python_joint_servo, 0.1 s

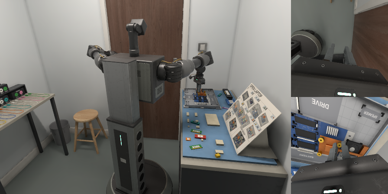R joints 94 21 -113 57 -73 15 -12, 653 -285 863, 1 0 -100, 65 76 0, 14. L joints 109 61 -126 91 -70 9 -148, 490 518 880, 1 -1 -100, 100 6 1, 31. Torso joints 704. Base. Camera -951 -655 1509, 79 46 -40, 49 -87 -4
right.servo_j([1.642, 0.360, -1.980, 0.995, -1.277, 0.257, -0.203])
right.gripper.move(0.014)
left.servo_j([1.895, 1.067, -2.194, 1.595, -1.218, 0.150, -2.575])
left.gripper.move(0.031)
torso.move(0.704)
base.move(0.000, 0.000, 0.000)

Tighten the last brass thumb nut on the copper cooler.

right.servo_j([1.643, 0.363, -1.974, 0.998, -1.283, 0.253, 0.049])
right.gripper.move(0.010)
left.servo_j([1.900, 1.068, -2.193, 1.598, -1.223, 0.151, -2.573])
torso.move(0.702)
